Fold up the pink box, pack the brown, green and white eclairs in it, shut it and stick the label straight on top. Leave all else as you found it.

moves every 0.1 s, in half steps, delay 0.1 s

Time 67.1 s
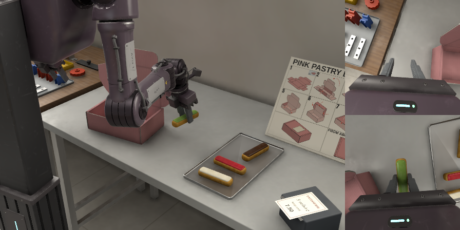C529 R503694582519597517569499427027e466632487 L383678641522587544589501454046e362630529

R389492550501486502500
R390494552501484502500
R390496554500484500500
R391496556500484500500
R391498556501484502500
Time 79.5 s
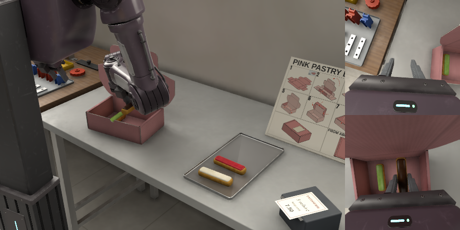C529 R453692607518594530586499449027e477631508 L383678641522587543589500454046e362630529

R469498514
R492498502
hold
hold
hold
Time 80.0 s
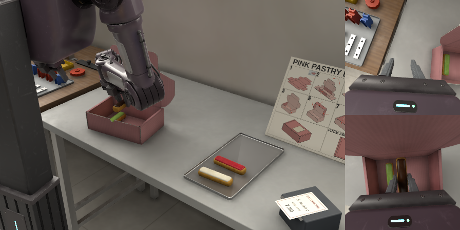C529 R449692610518594530586500449027e475631511 L383678641522587543589500454046e362630529

hold
R501498497
R503498496
hold
hold
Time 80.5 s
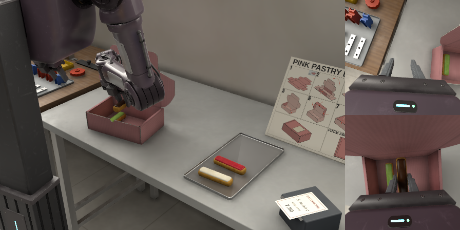C529 R449692609518594530586500450027e475631511 L383678641522587543589500454046e362630529

hold
R499522498
R499548498
R498564496e487500506
R499568498
R501562497
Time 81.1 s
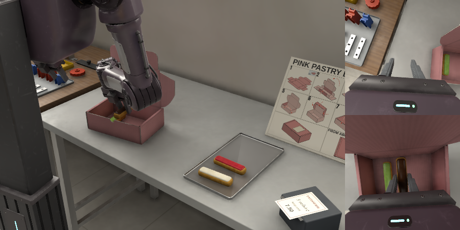C529 R449701609518594530586499449027e473632512 L383678641522587543589500454046e362630529

R501550497500500500518
R499532498
R499516498
R501506497
R501500497
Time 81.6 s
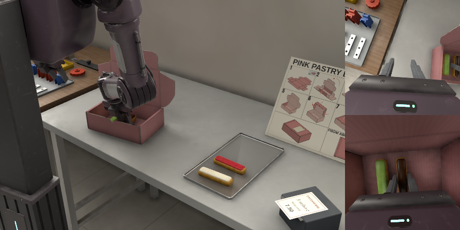C529 R449714609518594530586499449027e470632514 L383678641522587543589500454046e362630529

hold
hold
hold
hold
R501468497500502500497
R503436496500508500500
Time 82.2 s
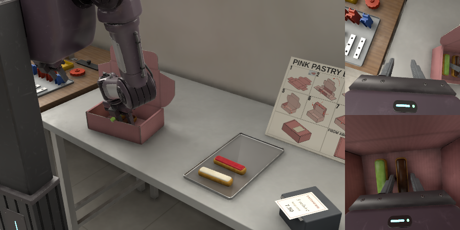C529 R449711609518594530586499449045e470632513 L383678641522587543589500454046e362630529

R510412489500524500500
R522408472500538500500
R547434445500546500500
R568468419500548500500
R579490405499548498500
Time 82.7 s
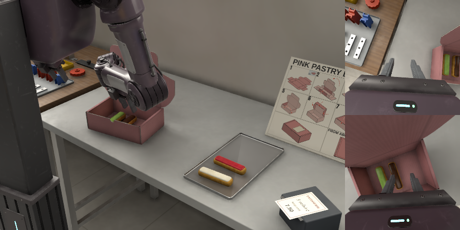C529 R458693599527594523564500423042e481631507 L383678641522587543589500454046e362630529

R581496404499548498500
R581498404500548500500 L501498497
R579498405500548500500
R579498405499548498500
R580498407499548498500
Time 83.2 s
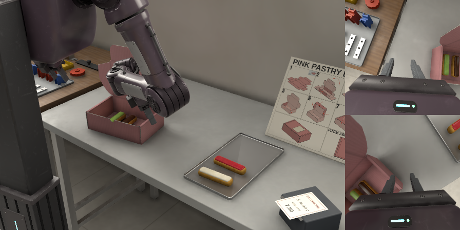C529 R480692573534594509524500403042e493626490 L383678641522587543589500454046e362630529

R580498407499548498500
R578496408499548498500
R578496408500548500500
R578498408498546501500
R576498409497546499500
